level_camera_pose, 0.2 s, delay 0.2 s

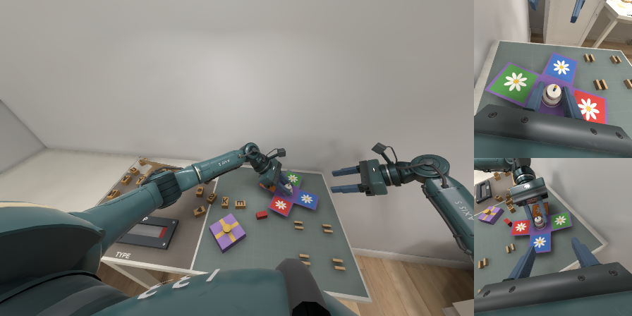R 337 410 357, -70 62 36, 45 0 89, 70. L 196 480 382, 74 61 -29, -36 0 -93, 34. Base. Camera 1333, 0 65 76, 100 0 0
R584602339430562536545500589070 L549620345574561471464500407034 B500500500

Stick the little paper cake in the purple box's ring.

L550623345574561470462500407032
